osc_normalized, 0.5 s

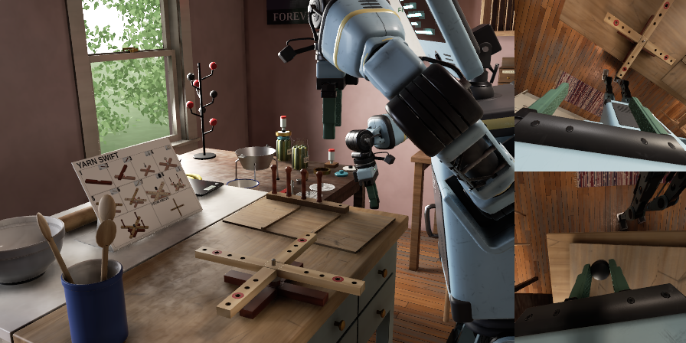R 235 -413 86, -26 3 -97, 11 99 0, 31. L 306 272 465, 0 0 -100, 0 -100 0, 110. Base. Camera 212 1215 645, 24 -93 -27, -97 -24 -3

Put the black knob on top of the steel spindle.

[0.314, 0.652, 0.133, 0.000, 0.000, 0.000, 0.61, 0.000, 0.000, 0.000, 0.000, 0.000, 0.000, -1.00, 0.000, 0.000, 0.000]
